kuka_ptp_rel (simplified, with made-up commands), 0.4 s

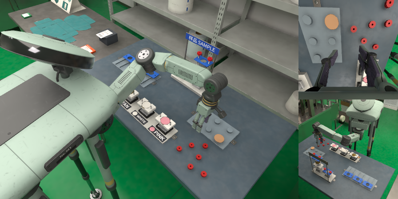R joints 1 112 78 96 64 99 0, 509 -388 106, -5 2 -100, -98 20 5, 60. Torso joints 577. Base. Camera -110 -538 899, 55 40 -73, 59 -81 0

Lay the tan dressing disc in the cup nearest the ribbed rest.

PTP_REL {A1 10.99, A2 -1.85, A3 6.51, A4 -13.65, A5 5.70, A6 -1.38, A7 4.73}
